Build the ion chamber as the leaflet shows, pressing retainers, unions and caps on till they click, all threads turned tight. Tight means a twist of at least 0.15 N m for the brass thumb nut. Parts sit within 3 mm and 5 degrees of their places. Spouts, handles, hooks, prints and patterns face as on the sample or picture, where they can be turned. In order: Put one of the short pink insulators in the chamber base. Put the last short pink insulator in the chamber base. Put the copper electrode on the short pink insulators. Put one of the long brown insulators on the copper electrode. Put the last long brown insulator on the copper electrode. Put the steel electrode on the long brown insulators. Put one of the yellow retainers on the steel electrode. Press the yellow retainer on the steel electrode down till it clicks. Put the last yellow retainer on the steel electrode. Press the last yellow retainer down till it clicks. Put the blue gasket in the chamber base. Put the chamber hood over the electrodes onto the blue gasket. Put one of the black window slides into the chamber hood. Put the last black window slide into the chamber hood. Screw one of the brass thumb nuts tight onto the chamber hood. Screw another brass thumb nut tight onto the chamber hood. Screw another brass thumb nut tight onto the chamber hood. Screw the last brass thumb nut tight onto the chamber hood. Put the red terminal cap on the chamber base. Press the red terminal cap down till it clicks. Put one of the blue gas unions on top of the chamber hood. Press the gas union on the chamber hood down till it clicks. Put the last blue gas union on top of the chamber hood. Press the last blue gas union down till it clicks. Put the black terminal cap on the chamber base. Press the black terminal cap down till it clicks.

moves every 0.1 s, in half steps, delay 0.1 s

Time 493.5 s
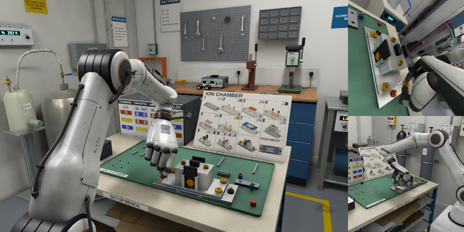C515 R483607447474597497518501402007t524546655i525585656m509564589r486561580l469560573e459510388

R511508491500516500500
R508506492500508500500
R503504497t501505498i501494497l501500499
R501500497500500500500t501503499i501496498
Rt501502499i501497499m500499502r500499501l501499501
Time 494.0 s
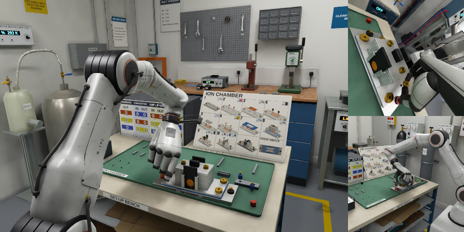C515 R486609445474597500503501400007t524546655i525585656m509564589r486561580l469560573e462511388

Rm500499503r500499502l501499502
Rt500503499m500499503r500499503l501499503
Rm500500502
R499502498
R499506498
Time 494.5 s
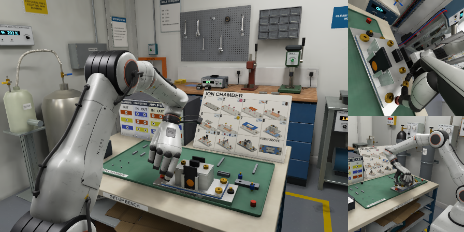C515 R486609445474597500503501400008t525545655i526586657m509563592r486560582l469558575e462511388

R499508498
R499506498
R499506498
R499506498
R499506498
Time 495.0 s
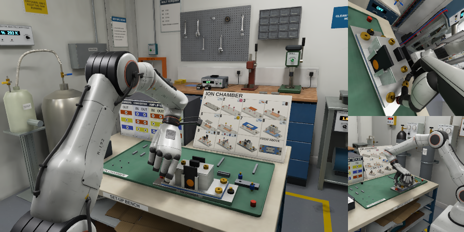C515 R486611446474597500504501400008t525545655i526586657m509563593r486560583l469558575e463511388

R499506498
Ri500497499m500500501
R499498498
hold
Rt500504499m500500499
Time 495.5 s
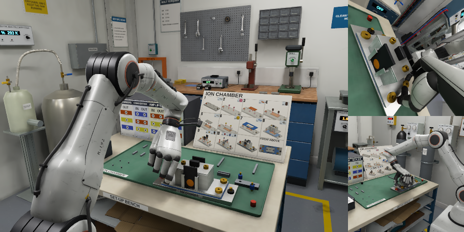C515 R486612446474597500503501400008t525545655i525585656m509563593r486560583l469558575e463512389

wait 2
R499498498t500503499
R499496498t500501500i500499500
Rt500499500i500501500
Rt500498500i500502500
Rt500498500
Ri500501500
R501498497501500497500
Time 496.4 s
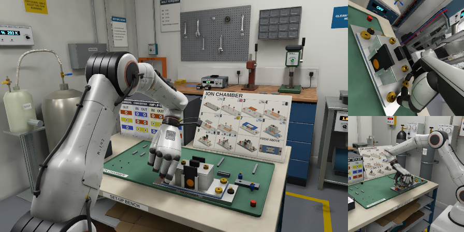C515 R486611446474597500504501400011t525543655i525588657m509563593r486560583l469558575e463512389

R501500497505500485500t500501500
R496500495507502471500i500501500m500499504r500499503l500499502
R481498486510502466500m500499508
R476498478509502468500m500499508l500499502
R510496483505502481500r500500503l500500502
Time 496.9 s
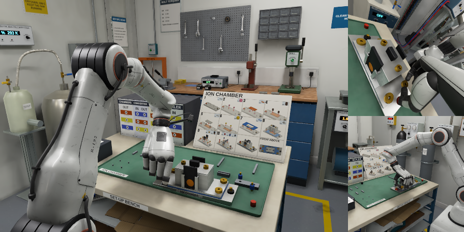C515 R484612444494600506503506400012t525542656i525589657m509562599r486559585l469557577e457507384

R548498495t499504498l501500502
R545500516t501506497r500500503l501500502
R515500531t502508497r500499502l501500502
R471498525t501503499m500500501r500499502l500500502
R445498503t501500501m499500503r500500503l500499503
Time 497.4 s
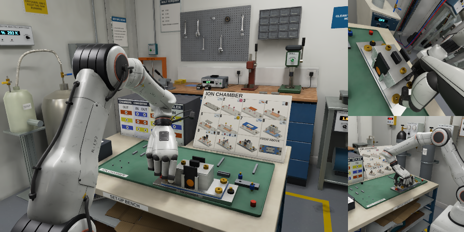C515 R490612448500600507503507400009t524545654i525589657m509562601r486558589l470557580e457507385

R451498477t500498501i499498499r500500503l501499503
R485498465r500499502l501499502
R532498472i500499499m500500501r500499501
R557498492498500501500r500499501l500500501
R548500517t504504499
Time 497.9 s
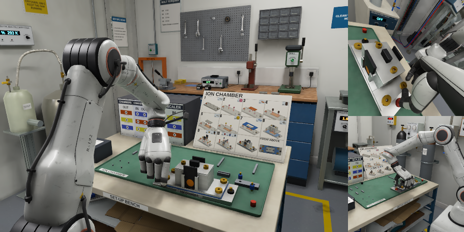C515 R486612444500600508503508400015t520539656i525590656m509561604r486557592l470556583e455504381

R517502530t504507498
R471498525t502503499
R443498504t500501500
R453498476t500499501m500500501
R485498463i500495499
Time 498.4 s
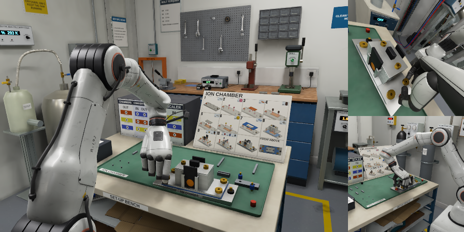C515 R484612447500600506503506400010t525545654i525592657m509561604r486557593l470556584e456507385

R532498472i500498500
R558498493
R548500517t503504498i499500500
R515502531t503507498i499500500
R469498526t501502499i500500499
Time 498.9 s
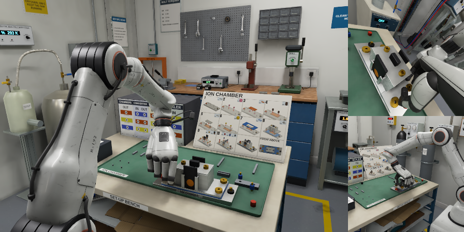C515 R491612446500600506503506400011t524543655i525589657m509561605r486557593l470556584e457506383

R443498504t500501500i500500499
R451498477t499499500i500498499r499500501
R485498463i500495499
R531498470i500498500
R559498491
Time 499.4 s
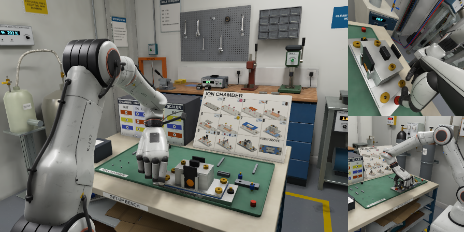C515 R483612444500600507503507400012t523542655i525590656m509561605r486557594l470556584e454505382

R548500517t504504499
R516502533t505507499
R469500526
R443500504t500501500
R451498477t499499500
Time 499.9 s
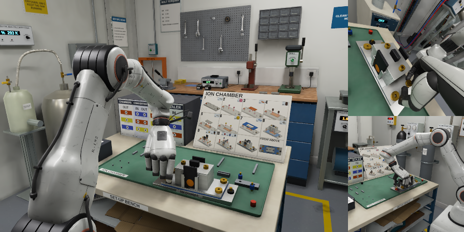C515 R487612448500600506503506400011t525545655i524593657m509561605r486557594l470556584e457508386

R485498463
R531498470
R558498493
R548500517t504504499
R515502531t505507498
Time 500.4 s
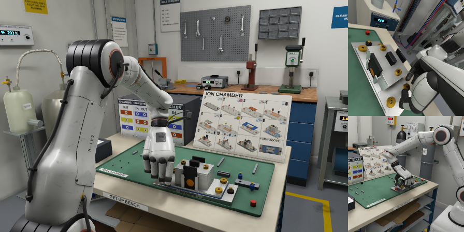C515 R490612444500600507503507400014t522540656i525590657m509561605r486557594l470556584e456505382

R471498525t502503499
R443498504t500501500
R451498477t499499501
R485498465t499499500
R532498472
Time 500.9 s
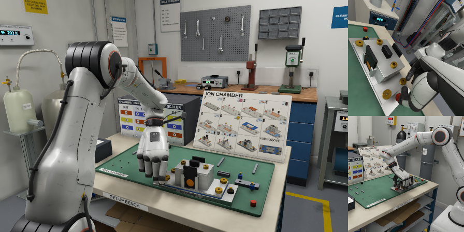C515 R483612445500600506503506400010t525545655i525590657m509561605r486557594l470556584e454506383

R559498491
R548500517
R515502531t504507499
R469498526t501503500
R446498505t500501500
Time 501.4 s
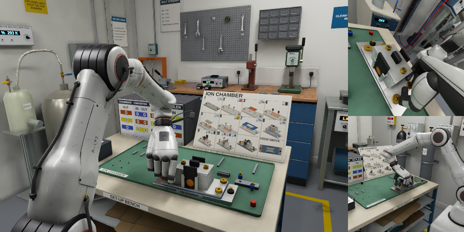C515 R490612448500600506503506400010t525544655i525590657m509561605r486557594l470556584e457508385

R469498487t500499500
R508498484
R520498485t500499500i500497499
Ri500499500
R501498497
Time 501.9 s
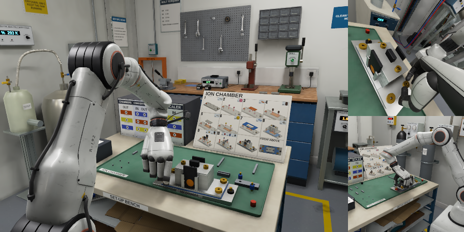C515 R487612446500600507503507400010t524544655i525589656m509561605r486557594l470556584e456506383

hold
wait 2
R484498487
R476500478502500499500
R507498480
R544498492t499504499
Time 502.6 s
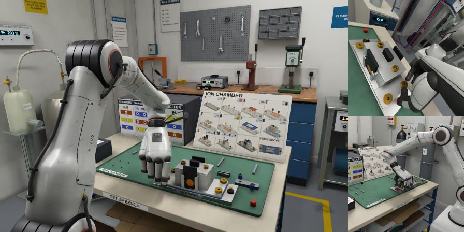C515 R484612444500600507503507400013t525541655i525590657m509561605r486557594l470556584e454505381

R545500516
R515502531t503508498
R471500525
R443498504t501500500
R454498478
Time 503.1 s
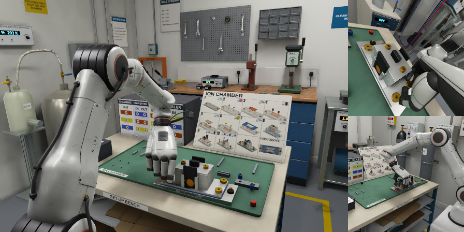C515 R489612448500600506503506400009t524545654i525591657m509561605r486557594l470556584e457508385

R487498464
R531498470
R557496492
R548500517
R517502530t504507498
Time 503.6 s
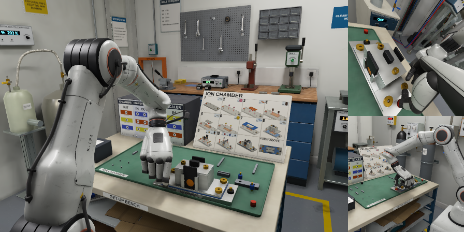C515 R488612444501600508504507400016t521539656i525590657m509561605r486557594l470556584e456505381

R471500525t501502499
R443498504
R451498477
R485498463t499499501
R531498470
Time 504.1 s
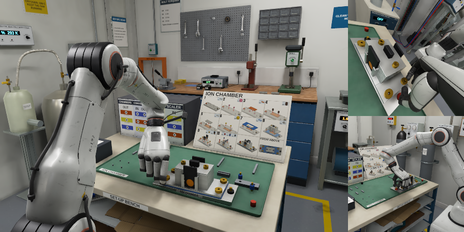C515 R483612446501600507503507400010t525545654i525590657m509561605r486557594l470556584e454506383

R558498493
R550500516t504504499
R517502530t505507498
R469500526t502503499
R443498504t500501500
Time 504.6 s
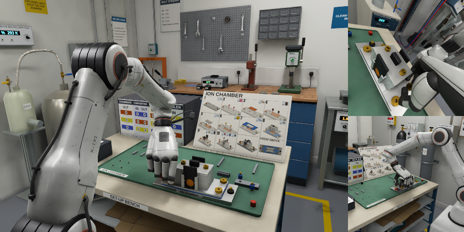C515 R491612447500600507503507400010t524544655i525590657m509561605r485557594l470556584e457507384

R453498476t499499500
R487498464
R531498470
R557498492
R548500517t504505499
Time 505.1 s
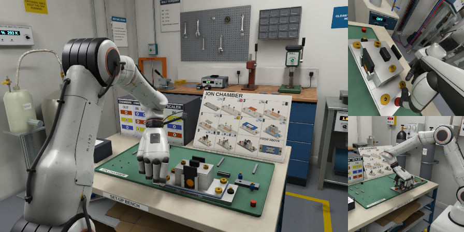C515 R485612443500600508503508400014t521540656i525590657m509561605r486557594l470556584e455504381

R515502531t505507499
R469498526
R443498504t501500500
R453498476t499499500
R487498464
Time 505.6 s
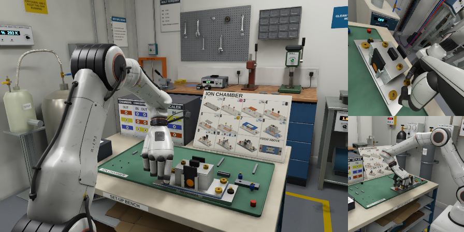C515 R485612448500600507503507400011t525545655i524593658m509561605r486557594l470556584e455507384

R532498472
R557498492
R550500516t504504499
R515502531t505507498
R469500526t502503499
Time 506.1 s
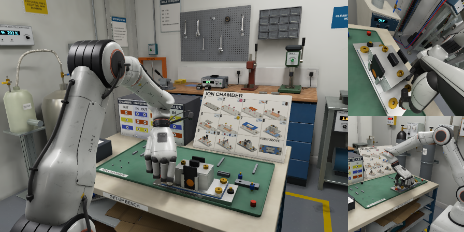C515 R491612445500600507503507400012t523542655i525590657m509561605r485557594l470556584e457506383

R443498504t500501500
R453498476t499499500
R485498463
R531498470
R558496493
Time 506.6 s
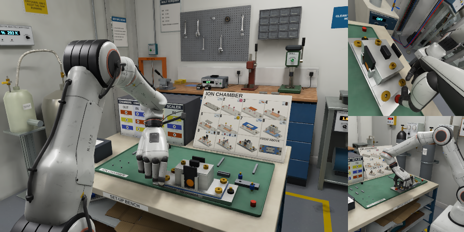C515 R483613444501600507503507400010t524544655i525590657m509561605r485557594l470556584e454505381

R548500517t504505499
R515502531t504507499
R469500526t501503500
R443498504t500500501
R457498481t500499500
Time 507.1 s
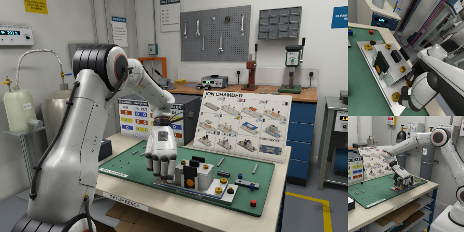C515 R489612448500600507503507400010t525545655i525591657m509561605r486557594l470556584e457508385

R492498471
R529500475
R546498492
R537498511t502503499
R510500520t502505499
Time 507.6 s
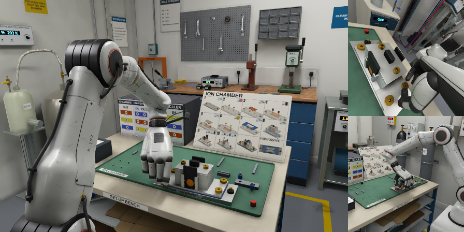C515 R488612445501600507504507400014t523540656i525590657m509561605r485557594l470556584e456505382

R476500516
R458498502t500501500
R479496491t500499500
R508498488
R517500489
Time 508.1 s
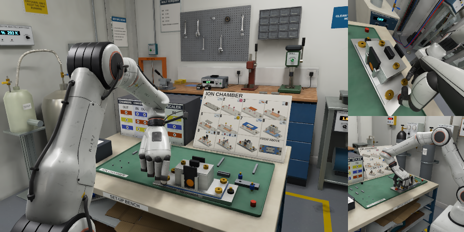C515 R485612447501600507503507400010t525545655i525590657m509561605r486557594l470556584e455506384

hold
hold
hold
R487498490
R482498483498500501500
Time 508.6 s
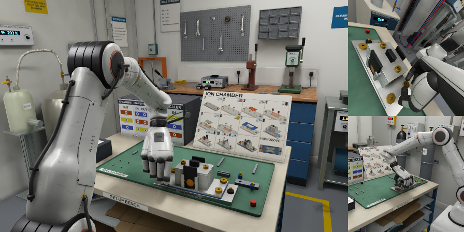C515 R487612446500600507503507400011t525544655i525590657m509561605r486557594l470556584e456506383

R505496487t499501500
R535498496
R535500511t500505499
R511500521t502505499
R476500516
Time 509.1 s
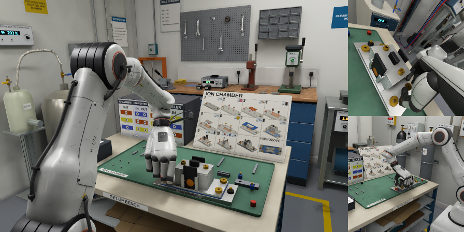C515 R490612446500600506503506400010t524544655i525590657m509561605r486557594l470556584e457507384

R458498502t501500500
R466498481t500499500
R491498473
R524498479
R543498495
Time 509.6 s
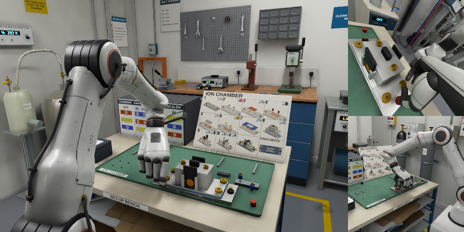C515 R484612444500600506503506400012t523542655i525590657m509561605r486557594l470556584e454505382

R535500511
R513500521t503504499
R478500515
R458498502
R465498484t499500500
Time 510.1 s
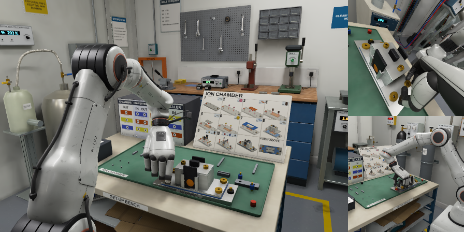C515 R487612447500600506503506400010t525545655i525591657m509561605r485557594l470556584e456508385

R489498474t499499500
R524498479
R544498492
R537500511
R511500521t503504499
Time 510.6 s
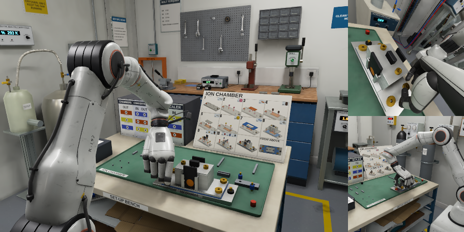C515 R489612445500600506503506400013t523541655i525590657m509561605r485557594l470556584e456506382

R476498516
R457498500t500501500
R465498482
R492498475i500498499
R524498479
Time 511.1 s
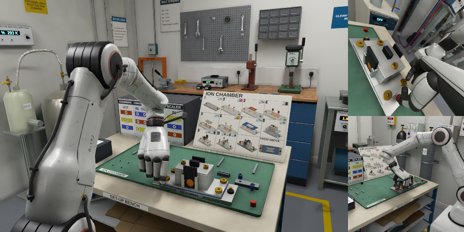C515 R483612445500600506503506400010t524544655i525590657m509561605r485557594l470556584e455506383

R543498495
R537500511t503503499
R513500521
R478498515
R455498501
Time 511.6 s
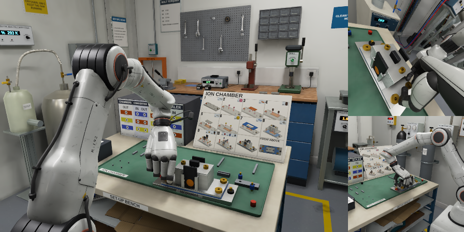C515 R489612447500600506503506400010t525544654i525590657m509561605r485557594l470556584e457507385

R463498483
R492498475
R524498479
R543498493
R537500511
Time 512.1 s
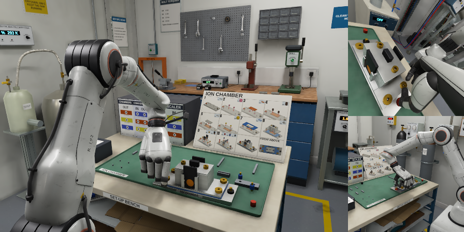C515 R486612444500600507503507400013t523541655i525590657m509561605r486557594l470556584e455505382

R513502521
R476500516
R456498503
R463498485
R491498473
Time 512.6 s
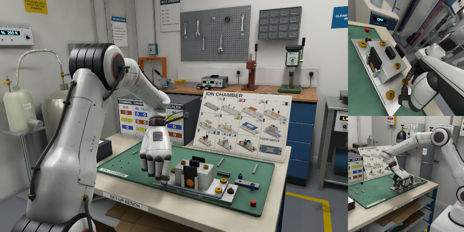C515 R484612447500600506503506400010t525544654i525591657m509561605r486557594l470556584e455507385

R525498477
R544498492
R535500511t502503499
R511500521t502504499
R477498518
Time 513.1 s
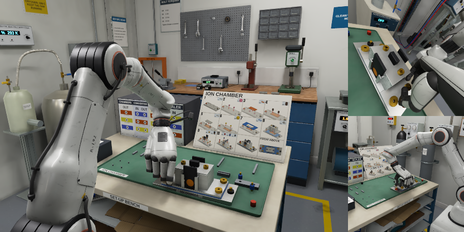C515 R490612446500600506503506400011t525544654i525590657m509561605r486557594l470556584e457506383

R458498502t500501500
R476498490t499500501
R508498488
R517500489t500499500
hold
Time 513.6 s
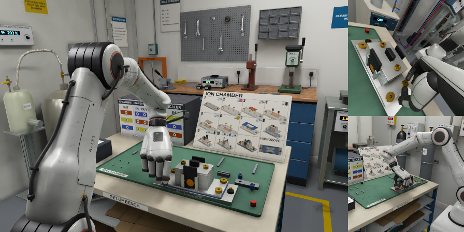C515 R486612446500600506503506400010t524544655i525590657m509561605r485557594l470556584e455506384

R501498497
hold
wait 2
R487498490
R482498483502500499500
R507498486
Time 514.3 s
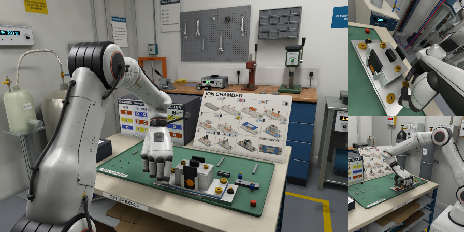C515 R486612445500600506503506400011t525543655i525590657m509561605r485557594l470556584e455506383

R535498496
R535500511t501504499
R513500521t502505499
R478500515t500502500
R458498502500498500500t500497500i500502500
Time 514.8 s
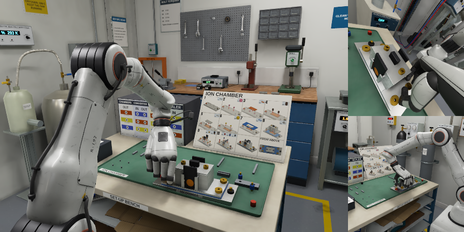C515 R490612447500600507503507400010t524544654i525590657m509561605r485557594l470556584e457507384

R477498492502488499500i500502500
R508500488502478499500
R517500489500474500500
R508498492500474500500
R501500497500472500500
